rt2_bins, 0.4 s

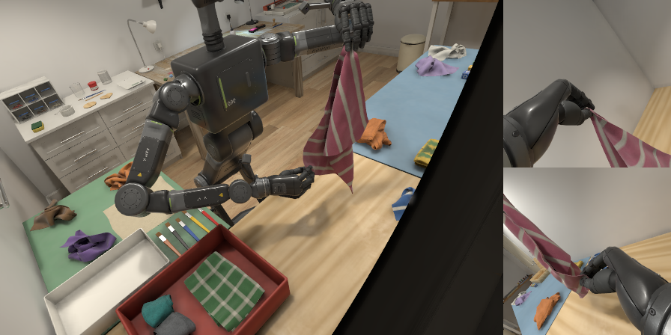R 395 -40 1007, -5 98 -21, 99 7 13, 0, tips 15 40 125, 22 53 126, 4 52 126, -13 47 122, -28 49 110. L 441 93 1345, 50 -47 -73, -53 50 -68, 0, tips 15 -44 124, 22 -53 126, 4 -50 126, -12 -47 121, -28 -49 110. Base. Camera 844 -559 1619, -63 44 -64, 67 72 -17

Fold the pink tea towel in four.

0 134 114 133 96 111 134 255 128 128 128 128 128 128 128 128 128 128 128 128 128 128 128 131 153 107 134 136 133 255 128 128 128 128 128 128 128 128 128 128 128 128 128 128 128 128 128 128
